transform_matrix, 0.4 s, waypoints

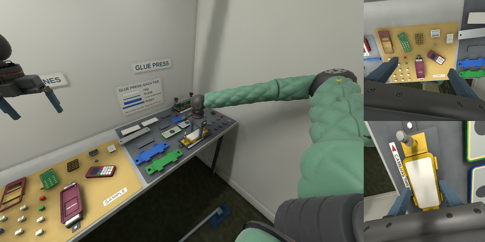R 643 -336 46, 0 0 -100, 95 30 0, 63. L 677 299 322, 0 0 -100, 0 -100 0, 110. Base. Camera 143 -34 551, 75 -31 -59, -38 -92 0
right matrix: -0.300 0.954 -0.001 0.643 0.954 0.300 0.005 -0.336 0.005 0.001 -1.000 0.046; gripper: 0.063
left matrix: 1.000 0.000 -0.002 0.677 0.000 -1.000 0.002 0.299 -0.002 -0.002 -1.000 0.322; gripper: 0.110
base: 0.000 0.000 0.000

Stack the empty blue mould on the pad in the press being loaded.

right matrix: -0.300 0.954 -0.002 0.639 0.954 0.300 0.004 -0.292 0.005 -0.001 -1.000 0.115; gripper: 0.060
left matrix: 1.000 0.000 -0.001 0.676 0.000 -1.000 0.001 0.299 -0.001 -0.001 -1.000 0.322
